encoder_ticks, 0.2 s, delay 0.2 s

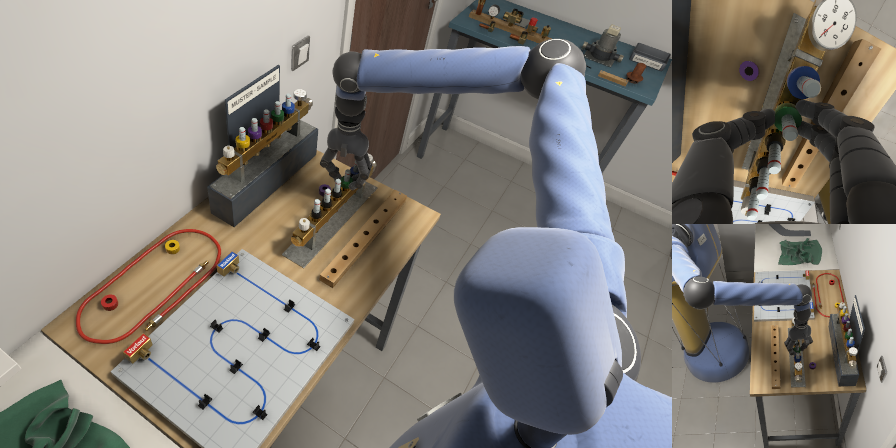R joints 113 51 -127 92 -74 13 -84, 787 -489 128, -4 -4 -100, -85 -53 5, 24, tips 0 -21 174, 15 24 177, -15 26 177. Torso joints 736. Camera 85 301 1118, 45 -49 -75, -67 -74 9
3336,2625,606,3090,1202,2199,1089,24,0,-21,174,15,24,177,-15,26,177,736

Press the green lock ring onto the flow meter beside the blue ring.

3341,2631,609,3097,1197,2198,1090,9,0,13,156,15,-6,165,-15,-5,165,735
